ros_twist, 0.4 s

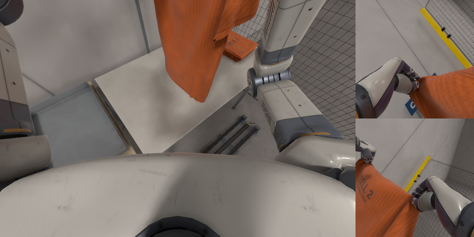R 556 -152 1483, 80 -10 -59, 59 -7 80, 0, tips 14 45 121, 18 59 126, 3 58 126, -12 51 122, -28 53 109. L 845 82 1483, 78 -18 -60, -58 13 -80, 0, tips 15 -36 124, 22 -51 126, 2 -50 126, -12 -48 122, -28 -49 109. Base. Head 0 63. Camera 113 0 1512, 45 0 -89, 0 -100 0

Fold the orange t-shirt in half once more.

right_twist: {linear: {x: 0.007, y: -0.011, z: 0.025}, angular: {x: 0.00, y: -0.03, z: -0.01}}
right_gripper: {position: 0.000}
right_thumb: {thumb_x: 0.000, thumb_y: 0.000, thumb_z: 0.000}
right_index: {index_x: 0.000, index_y: 0.000, index_z: 0.000}
right_middle: {middle_x: 0.000, middle_y: 0.000, middle_z: 0.000}
right_ring: {ring_x: 0.000, ring_y: 0.000, ring_z: 0.000}
right_little: {little_x: 0.000, little_y: 0.000, little_z: 0.000}
left_twist: {linear: {x: 0.008, y: -0.010, z: 0.025}, angular: {x: 0.00, y: -0.03, z: 0.00}}
left_gripper: {position: 0.000}
left_thumb: {thumb_x: 0.000, thumb_y: 0.000, thumb_z: 0.000}
left_index: {index_x: 0.000, index_y: 0.000, index_z: 0.000}
left_middle: {middle_x: 0.000, middle_y: 0.000, middle_z: 0.000}
left_ring: {ring_x: 0.000, ring_y: 0.000, ring_z: 0.000}
left_little: {little_x: 0.000, little_y: 0.000, little_z: 0.000}
cmd_vel: {linear: {x: 0.000, y: 0.000}, angular: {z: 0.000}}
head: {pan: 0.00, tilt: 0.00}
